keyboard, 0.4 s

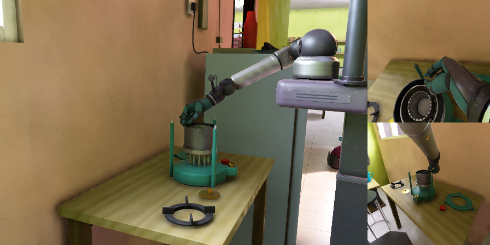R 22 243 1347, -32 72 -62, -86 6 51, 8, tips 15 41 122, 21 61 127, 4 67 126, -14 64 124, -28 70 109. Base. Camera 470, 0 18 98, 100 -2 0

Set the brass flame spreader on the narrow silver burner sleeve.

> r25 z6 thumb -2 2 2 index 0 6 0 ring 1 2 -2
